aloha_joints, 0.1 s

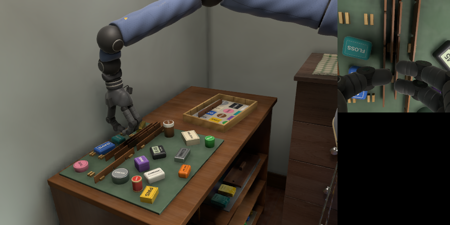R joints 106 8 -118 73 -72 28 -14, 875 29 79, -10 1 -99, -97 20 10, 4, tips 0 -14 159, 15 12 160, -15 12 160. Torso joints 585. Camera 321 902 597, 36 -84 -40, -93 -36 -7
[1.843, 0.135, -2.056, 1.267, -1.260, 0.481, -0.251, 0.02, 0.000, -0.014, 0.159, 0.015, 0.012, 0.160, -0.015, 0.012, 0.160, 0.585]

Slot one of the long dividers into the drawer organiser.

[1.817, 0.069, -2.070, 1.166, -1.256, 0.507, -0.287, 0.03, 0.000, -0.014, 0.159, 0.015, 0.013, 0.161, -0.015, 0.013, 0.160, 0.585]
